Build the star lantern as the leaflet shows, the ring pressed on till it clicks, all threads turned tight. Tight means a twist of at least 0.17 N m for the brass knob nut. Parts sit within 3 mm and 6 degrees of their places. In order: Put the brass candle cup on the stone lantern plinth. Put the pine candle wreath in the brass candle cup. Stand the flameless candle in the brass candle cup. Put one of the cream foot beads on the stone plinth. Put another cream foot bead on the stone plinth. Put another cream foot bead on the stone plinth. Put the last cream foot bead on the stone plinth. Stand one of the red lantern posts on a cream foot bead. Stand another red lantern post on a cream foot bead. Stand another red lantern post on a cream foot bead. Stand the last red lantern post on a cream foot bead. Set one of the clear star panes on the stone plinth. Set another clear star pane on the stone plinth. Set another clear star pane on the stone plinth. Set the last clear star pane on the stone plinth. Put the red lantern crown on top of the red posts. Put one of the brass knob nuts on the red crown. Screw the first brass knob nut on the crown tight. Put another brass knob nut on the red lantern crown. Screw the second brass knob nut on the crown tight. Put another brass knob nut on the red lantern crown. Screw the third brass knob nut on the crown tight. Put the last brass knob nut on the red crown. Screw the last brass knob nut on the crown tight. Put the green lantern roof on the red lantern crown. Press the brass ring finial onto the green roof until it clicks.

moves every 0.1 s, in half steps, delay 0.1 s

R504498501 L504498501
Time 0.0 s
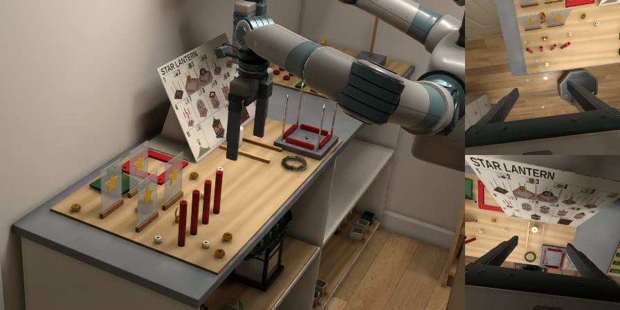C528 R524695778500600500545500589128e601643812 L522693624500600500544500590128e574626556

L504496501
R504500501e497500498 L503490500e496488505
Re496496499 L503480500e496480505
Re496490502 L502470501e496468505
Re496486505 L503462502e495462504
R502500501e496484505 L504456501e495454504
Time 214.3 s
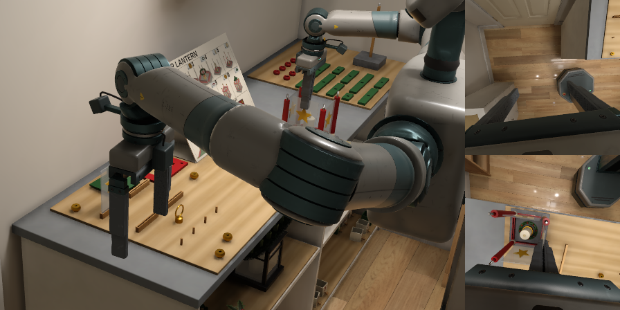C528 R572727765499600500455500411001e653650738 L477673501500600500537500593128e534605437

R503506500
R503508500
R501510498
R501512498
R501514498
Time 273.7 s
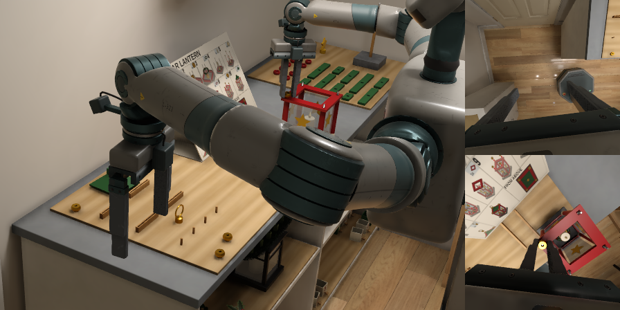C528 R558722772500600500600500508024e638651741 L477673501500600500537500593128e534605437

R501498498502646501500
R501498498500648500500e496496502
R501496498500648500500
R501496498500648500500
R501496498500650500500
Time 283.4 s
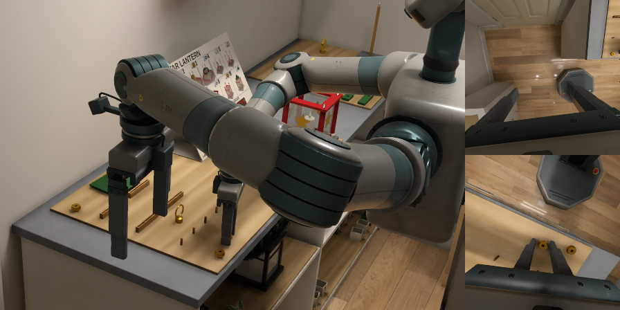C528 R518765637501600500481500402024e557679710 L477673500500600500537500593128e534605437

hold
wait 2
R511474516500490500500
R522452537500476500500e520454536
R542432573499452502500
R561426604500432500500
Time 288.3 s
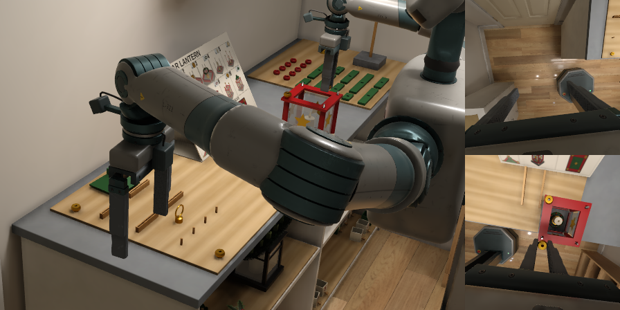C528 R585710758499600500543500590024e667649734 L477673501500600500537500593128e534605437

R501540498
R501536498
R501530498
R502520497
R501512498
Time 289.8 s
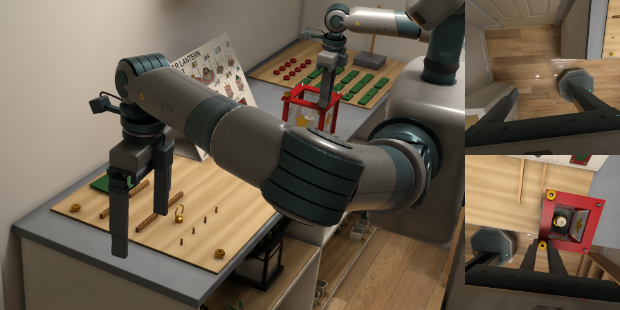C528 R585722758499600500543500590024e667650733 L477673501500600500537500593128e534605437

hold
R503500500500546500504
R503500500500592500500
R503500500500630500500
R503498500500642500500
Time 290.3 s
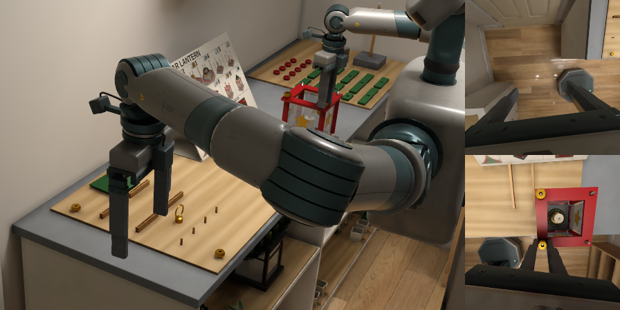C528 R585722758500600501574500567024e667650734 L477673501500600500537500593128e534605437

R503498500500644500500
R503498500500644500500
R504498498500644500500
R504498498500644500500
R504498498500644500500
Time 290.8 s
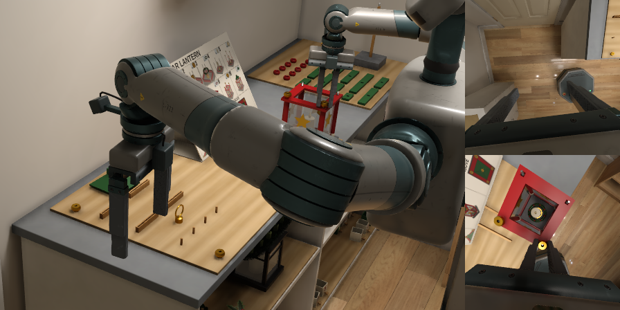C528 R585722758500600501596500471024e667649734 L477673501500600500537500593128e534605437

R504498498499644502500e499504502
R504498498500646500500
R504498498500646500500
R502498497500646500500
R502498497500644500500
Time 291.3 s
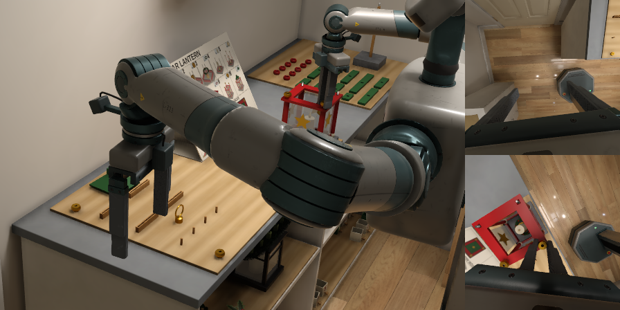C528 R585722758500600500524500403024e667649734 L477673501500600500537500593128e534606437

R502498497500644500500
R502498497500644500500
R502498497500644500500
R502498497500644500500e497506500 Le497498500
R502498497500644500500
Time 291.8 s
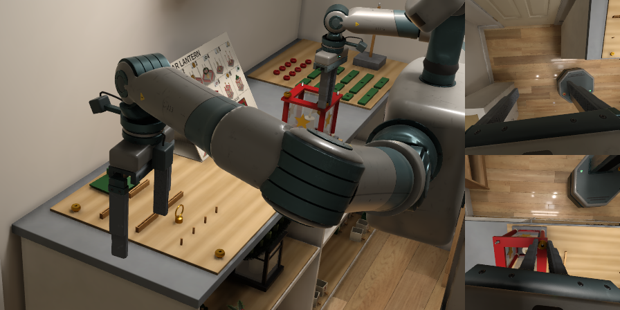C528 R585722758500600500430500429024e667649734 L477673501500600500537500593128e534606437

R502498497500646500500
R502498497500650500500
R501498498500646500500
R501498498500646500500
R501498498500644500500
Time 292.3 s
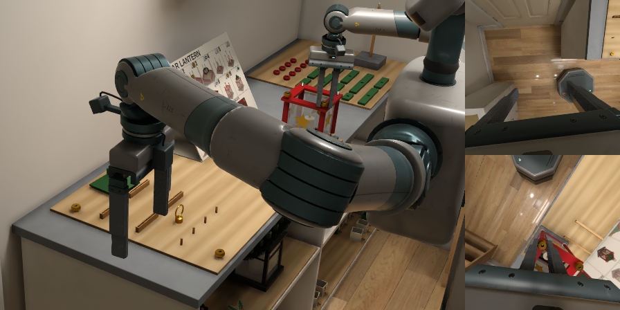C528 R585722758500600500403500525024e667649734 L477673501500600500537500593128e534606437

R501498498500644500500
R501498498500644500500
R501498498500644500500
R501498498500638500500e499506502 Le499496502
R501498498500598500500
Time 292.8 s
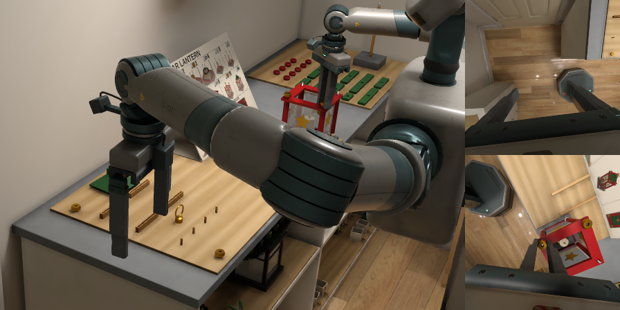C528 R585722758500600500471500596024e667649734 L477673501500600500537500593128e534606437

R501498498500554500500
hold
R501498498500506500500
hold
hold
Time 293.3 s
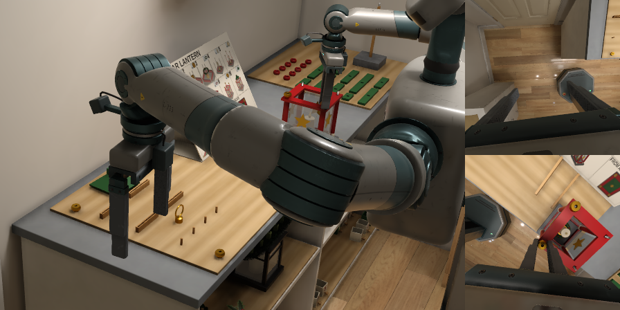C528 R585722758500600500494500600024e667650734 L477673501500600500537500593128e534605437

hold
R501498498500500500510
R501498498500500500508
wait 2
R504498498500476500500
R504498498500430500500
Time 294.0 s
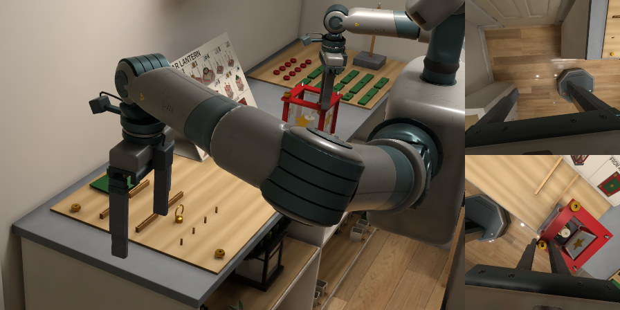C528 R585722758500600500494500600032e666650734 L477673501500600500537500593128e534605437

R504498498500388500500
R501498498500364500500
R501498498500356500500
R501498498500354500500
R501498498500354500500
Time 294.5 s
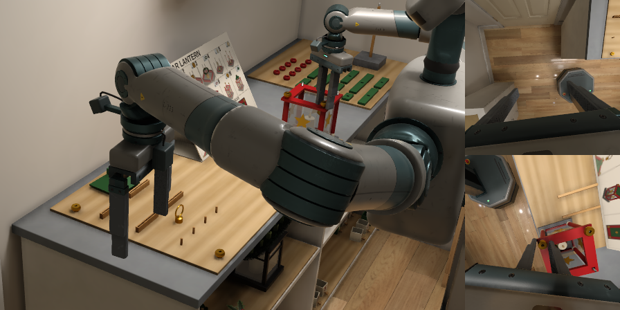C528 R585722758500600500424500564032e666649734 L477673501500600500537500593128e534605437

R501496498500354500500
R501498498500354500500
R501498498499354502500e500506500 Le499498502
R501498498499354502500
R503498500499354502500
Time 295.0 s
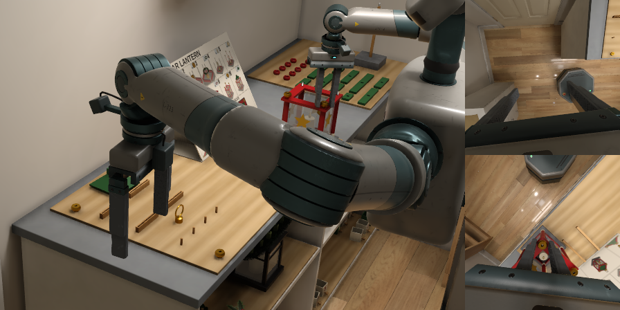C528 R585722758501600500406500466032e666650734 L477673501500600500537500593128e534605437

R503498500500354500500
R503498500500352500500
R501498498502352501500
R501498498500352500500
R501498498500354500500
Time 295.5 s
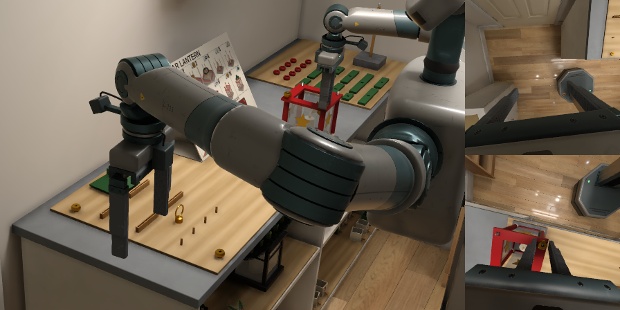C528 R585722758500600500482500402032e666649734 L477673501500600500537500593128e534605437

R501498498500354500500
R501498498500354500500
R501498498500354500500e500506500 Le499498502
R502498497500354500500
R501498498500354500500
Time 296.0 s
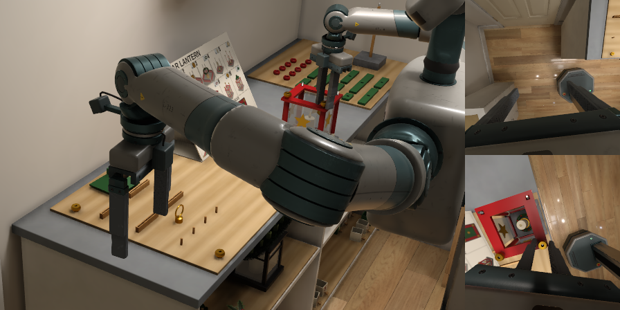C528 R585722758500600500576500435032e667650734 L477673501500600500537500593128e534605437

R501498498500354500500
R501498498500354500500
R501498498500378500500
R501498498500422500500
R501498498500464500486
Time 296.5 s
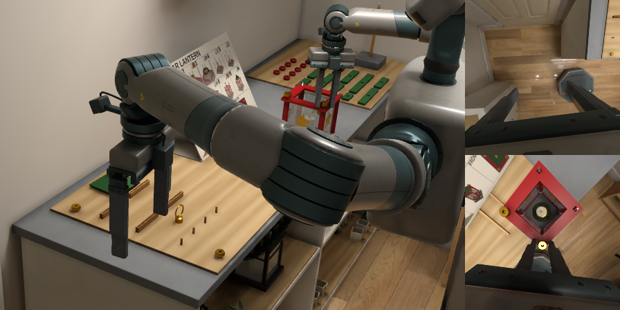C528 R585722758500600500595500532032e667649734 L477673501500600500537500593128e534605437

hold
hold
hold
R501498498500526500494
R503498500500570500500
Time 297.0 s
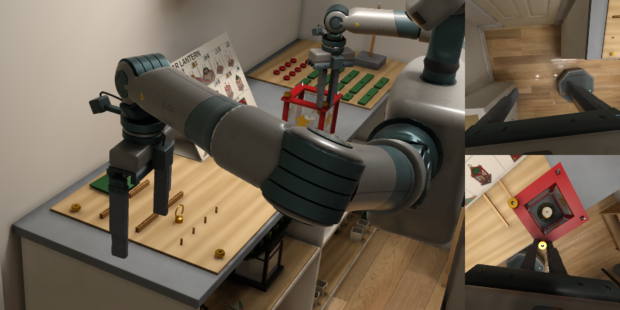C528 R585722758500600500593500536023e667649734 L477673501500600500537500593128e534605437

R503498500500612500500
R503498500500636500500
R501498498500644500500
R502498497500646500500e497506500 Le499498502
R501498498500646500500
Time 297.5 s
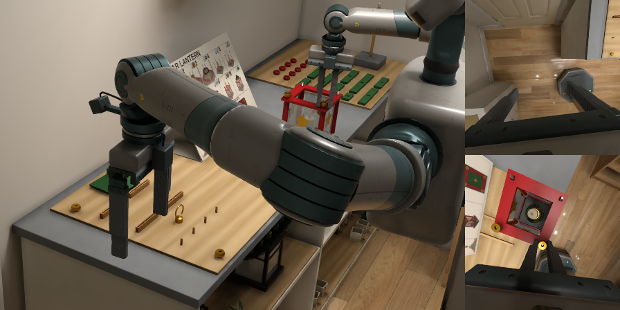C528 R585722758500600500590500457022e666649734 L477673501500600500537500593128e534605437

R501498498500646500500
R501498498500646500500
R501498498500646500500
R501498498500648500500
R501498498500648500500
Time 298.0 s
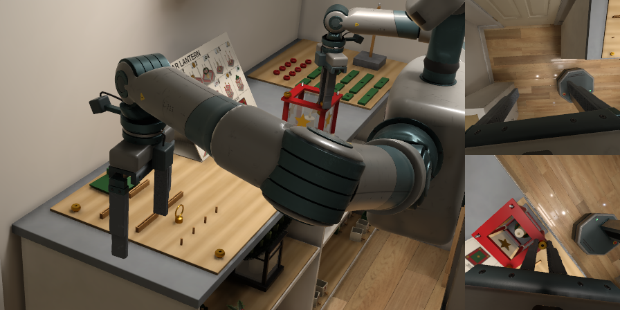C528 R585722758500600500508500400022e666649734 L477673501500600500537500593128e534605437

R501498498500648500500
R501496498500646500500
R501496498500646500500
R501496498500646500500e500506500 Le499498502
R501496498500646500500
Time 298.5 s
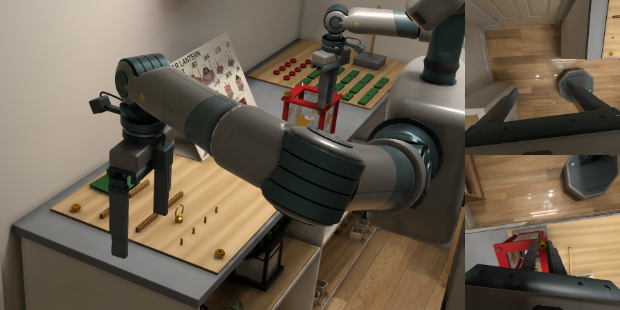C528 R585722758500600500418500443022e666649734 L477673501500600500537500593128e534605437

R501496498500646500500
R501496498500646500500
R501496498500648500500
R501496498500648500500
R501496498500648500500
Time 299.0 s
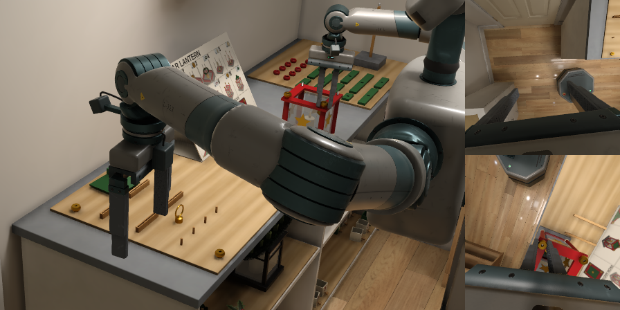C528 R585722758500600500410500543022e667649734 L477673501500600500537500593128e534605437

R503496500500646500500
R503496500500646500500
R503496500500622500500
R501496498500578500500
hold
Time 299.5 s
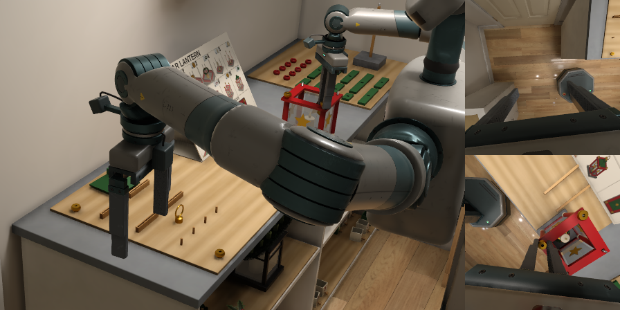C528 R585722758500600500486500599022e667649733 L477673501500600500537500593128e534605437

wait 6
R503494500
hold
hold
R503494500500500500510
hold
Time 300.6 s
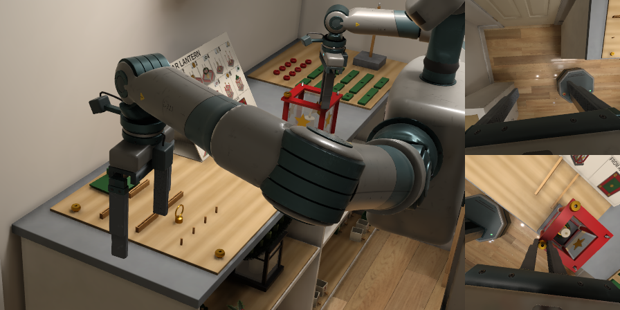C528 R585722758500600500494500600022e667649733 L477673501500600500537500593128e534605437

hold
hold
R501498498500476500500e496508502
R500498497500430500500
R501498498500388500500
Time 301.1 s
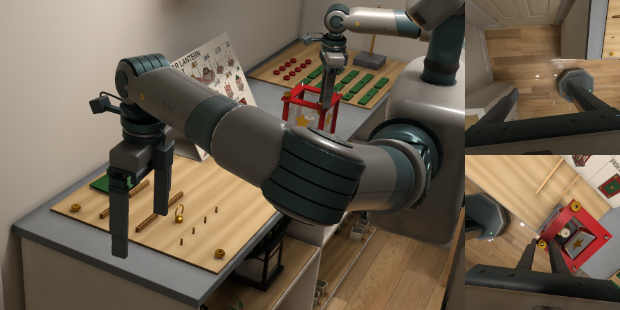C528 R585721758500600500482500598032e667649734 L477673501500600500537500593128e534606437

R502498497500364500500
R502498497500356500500
R501498498500354500500
R501498498500354500500
R501498498500354500500
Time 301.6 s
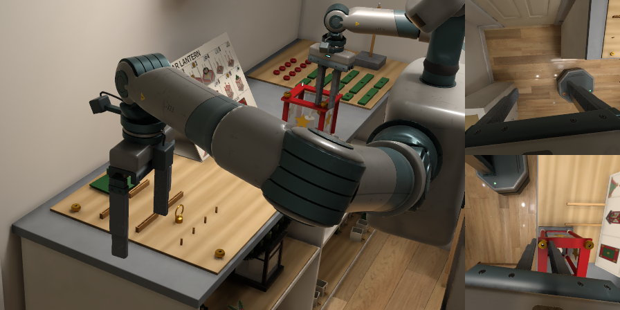C528 R585721758500600500407500538032e666649734 L477673501500600500537500593128e534606437

R501498498500354500500
R501498498502354501500
R501498498502354501500
R501498498500354500500e500506500 Le497498500
R501498498500354500500
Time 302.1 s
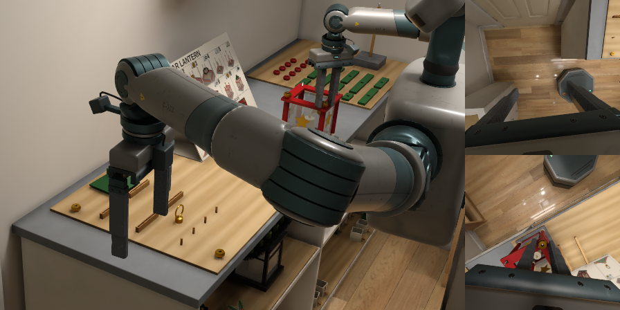C528 R585721758500600500420500440032e666649734 L477673501500600500537500593128e534606437

R501498498500350500500
R503500500500346500500
R503498500500350500500
R503498500500354500500
R501498498500354500500
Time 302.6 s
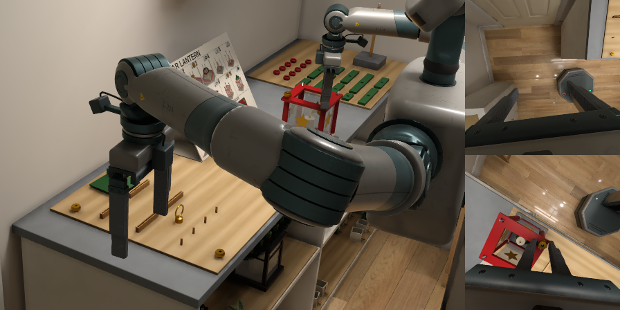C528 R585721758500600500514500401032e667649734 L477673501500600500537500593128e534606437

R501498498500354500500
R501498498500354500500
R501498498500354500500
R501498498500354500500e497506500 Le497498500
R501498498500352500500
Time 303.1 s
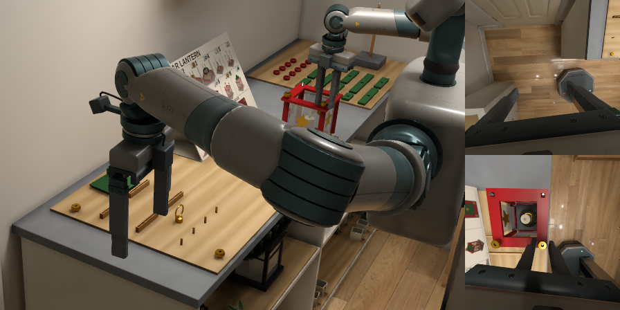C528 R585722758500600500592500461032e667649734 L477673501500600500537500593128e534606437

R501498498500350500500
R501498498500372500500
R501498498500422500500
R501498498500464500486
hold
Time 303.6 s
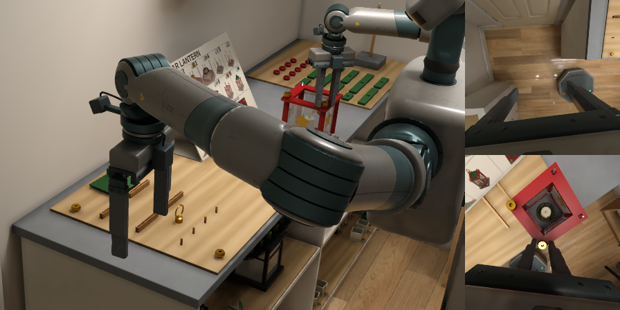C528 R585721758500600500594500535024e667649734 L477673501500600500537500593128e534606437

hold
hold
R501498498500526500493
R501498498500570500504
R501498498500612500500
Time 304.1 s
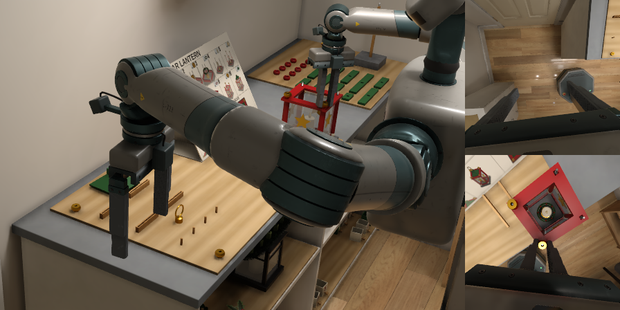C528 R585721758500600500597500524024e667649734 L477673501500600500537500593128e534606437

R501498498500636500500
R501498498500644500500
R501498498500646500500
R501498498500646500500
R501498498500646500500e496504502
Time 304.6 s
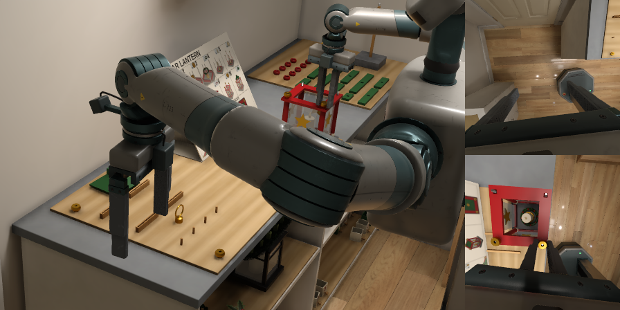C528 R585722758500600500573500431024e667649734 L477673501500600500537500593128e534606437

R501498498500646500500
R501498498500648500500
R501498498500648500500
R501498498500648500500
R501498498500646500500
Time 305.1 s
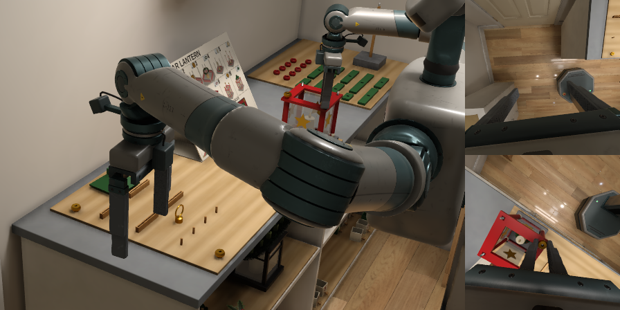C528 R585722758500600500467500406024e666649734 L477673501500600500537500593128e534606437

R501498498500646500500
R501498498500646500500
R501498498500646500500e500506500 Le497498500
R501498498500646500500
R501498498500650500500
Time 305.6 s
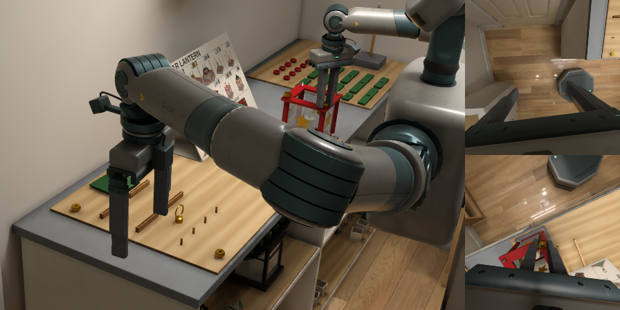C528 R585722758500600500402500479024e666649734 L477673501500600500537500593128e534606437

R501498498500654500500
R503496500500650500500
R503496500500648500500
R503496500500646500500
R503496500500646500500
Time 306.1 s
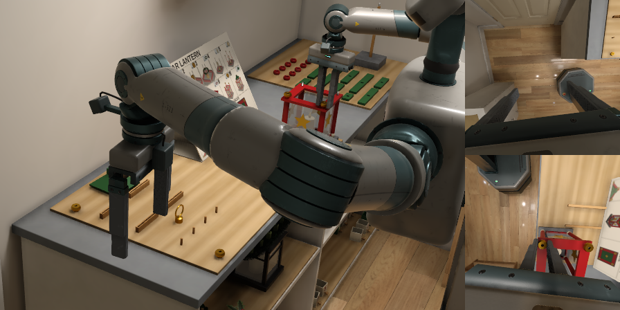C528 R585722758500600499427500569024e667649734 L477673501500600500537500593128e534606437

R503496500501646498500
R503496500501622498500
R503496500501578498500
hold
hold
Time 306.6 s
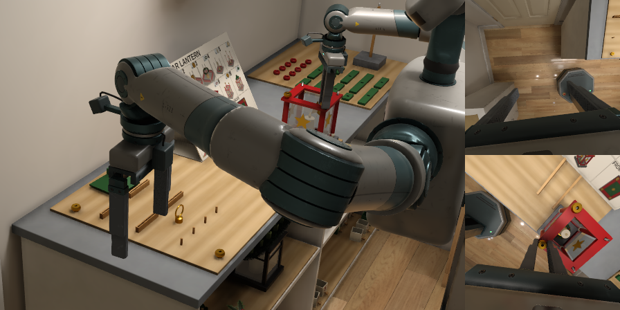C528 R585722758500600500493500600024e667649734 L477673501500600500537500593128e534606437

hold
hold
R503496500500500500510
R503496500500500500508
hold
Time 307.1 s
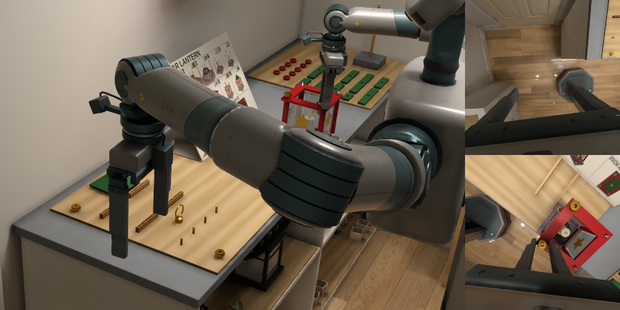C528 R585721758500600500495500600032e667649734 L477673501500600500537500593128e534606437

hold
R500500497500492500500
R500498497500452500500
R501498498500408500500
R502498497502374501500
